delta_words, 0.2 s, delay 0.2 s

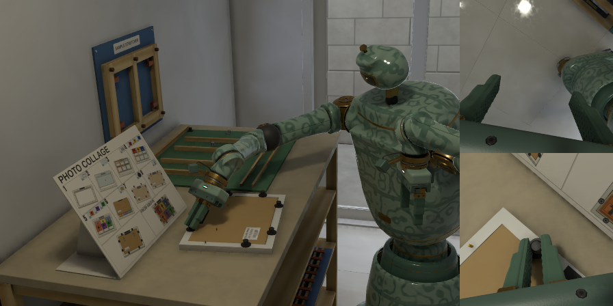R -151 754 1495, -53 71 -47, -66 0 75, 13. L 405 659 1311, -1 100 0, -4 0 100, 86. Base. Camera 791, -2 35 94, 100 6 0

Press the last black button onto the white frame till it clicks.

R up 1 away 1 tipaway 0 open 15 L right 0 B500500500
